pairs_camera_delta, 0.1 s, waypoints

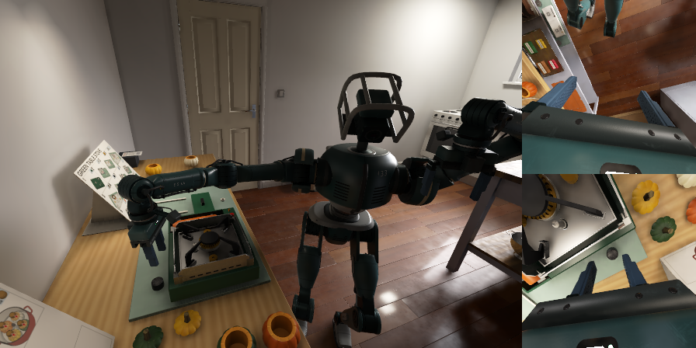R -289 224 655, 7 90 42, 2 42 -91, 48. L 499 50 619, -3 91 42, 98 10 -15, 110. Base. Camera 618, 2 -91 -42

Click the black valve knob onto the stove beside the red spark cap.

R: position x=-12 y=+61 z=+22 rotation rx=+0.2 ry=-2.8 rz=-1.5 | L: position x=+0 y=+0 z=+0 | base forward=+0 left=+1 turn_left=+0.0
